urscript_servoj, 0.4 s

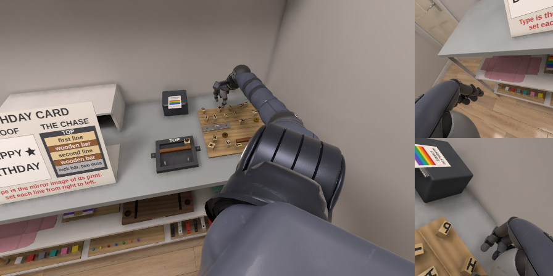R joints 1 56 26 56 58 -54 -17, 413 -759 63, 1 0 -100, 88 -48 0, 21, tips 15 22 125, 15 72 125, 6 44 74, -10 40 66, -21 39 59. L joints 57 46 -70 95 38 -62 54, 611 227 99, 0 0 -100, -100 0 0, 96, tips 15 12 123, 21 -106 124, 4 -106 125, -13 -107 122, -28 -104 102. Torso joints 794. Base. Head -60 48. Camera 89 -69 654, 33 -58 -75, -87 -50 0
servoj([0.0236, 0.9833, 0.4530, 0.9705, 1.0117, -0.9492, -0.2926]) # right
rq_move(199) # right
set_thumb([0.015, 0.022, 0.125]) # right
set_index([0.015, 0.072, 0.125]) # right
set_middle([0.006, 0.044, 0.074]) # right
set_ring([-0.010, 0.040, 0.066]) # right
set_little([-0.021, 0.039, 0.059]) # right
servoj([0.9972, 0.8067, -1.2290, 1.6592, 0.6719, -1.0894, 0.9360]) # left
rq_move(0) # left
set_thumb([0.015, 0.012, 0.123]) # left
set_index([0.021, -0.106, 0.124]) # left
set_middle([0.004, -0.106, 0.125]) # left
set_ring([-0.013, -0.107, 0.122]) # left
set_little([-0.028, -0.104, 0.102]) # left
set_torso([0.794])
set_base([0.000, 0.000, 0.0000])
set_head([-1.0527, 0.8422])

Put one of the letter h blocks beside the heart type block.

servoj([0.0445, 0.9635, 0.4340, 0.9348, 1.0079, -0.9184, -0.3170]) # right
rq_move(200) # right
set_thumb([0.015, 0.021, 0.125]) # right
set_index([0.015, 0.071, 0.125]) # right
set_middle([0.006, 0.043, 0.073]) # right
set_base([0.000, 0.000, -0.0001])
set_head([-1.0515, 0.8423])
